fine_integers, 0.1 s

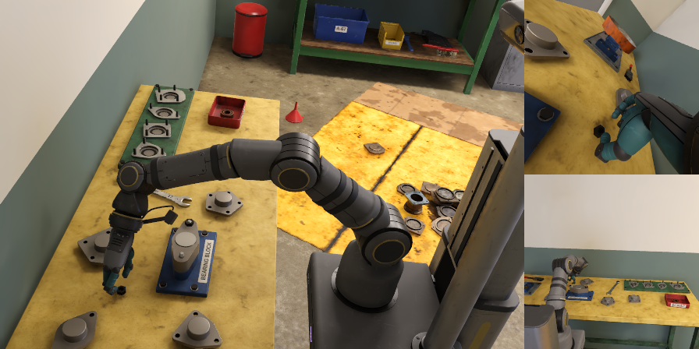R 575 103 24, 1 3 -100, 26 97 4, 17, tips 14 18 91, 14 60 91, 6 36 62. Base. Camera 350 812 836, -3 -81 -58, -99 -4 11
57486,10273,2354,4107,31070,549,1736,1367,1837,9070,1423,6024,9140,560,3644,6215,0,0,0

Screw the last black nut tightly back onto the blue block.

57528,10176,1813,3497,31151,542,1749,1343,1838,9068,1428,6083,9137,561,3657,6163,-2,10,0
